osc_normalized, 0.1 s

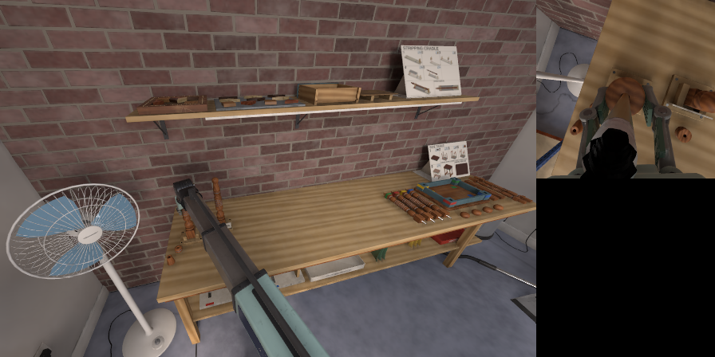R 936 349 205, 47 18 -86, 37 -93 0, 39. Base. Camera 42 147 872, 83 -22 -51, -26 -97 0

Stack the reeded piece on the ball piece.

[0.000, 0.000, -0.005, 0.000, 0.000, 0.000, -0.19, 0.000, 0.000, 0.000]
